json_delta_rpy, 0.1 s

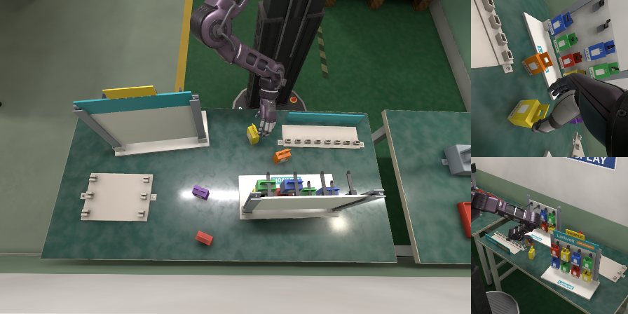R 352 -232 111, 6 -37 -93, 99 16 0, 65, tips 13 0 105, 18 78 106, 3 78 105, -10 78 102, -23 78 90. Base. Camera 746 -446 920, -33 11 -94, 20 98 4

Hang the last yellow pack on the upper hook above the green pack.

{"arm": {"position": {"x": 1.0, "y": -5.1, "z": -12.4}}}
